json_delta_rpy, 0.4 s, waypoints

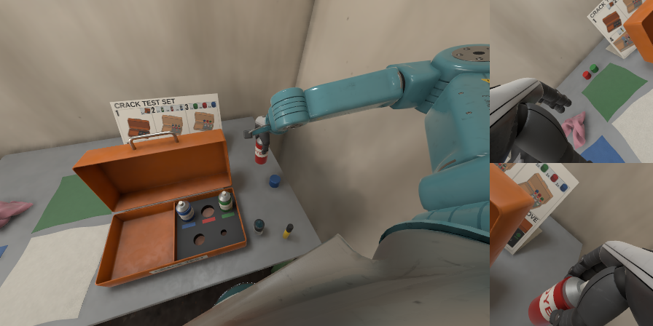R 463 -261 1038, 4 -1 -100, 96 -28 4, 37, tips 15 19 124, 21 71 125, 4 72 125. L 425 583 1193, 0 0 -100, -97 26 0, 96, tips 15 12 123, 21 -106 124, 4 -106 125. Base. Head -26 49. Camera 123 -35 1406, 60 -29 -75, -43 -90 0

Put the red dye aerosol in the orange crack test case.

{"right": {"position": {"x": -46.5, "y": 67.3, "z": 3.0}, "rotation": {"roll": -0.1, "pitch": 0.4, "yaw": -13.3}, "grip": 0.23, "thumb": {"thumb_x": 0.9, "thumb_y": 23.9, "thumb_z": -6.0}, "index": {"index_x": -0.5, "index_y": -15.4, "index_z": -3.7}, "middle": {"middle_x": 0.4, "middle_y": -7.7, "middle_z": -2.2}}, "left": {"position": {"x": 0.1, "y": 0.4, "z": -0.5}}, "base": {"forward": -0.1, "left": -0.1, "turn_left": 0.0}}
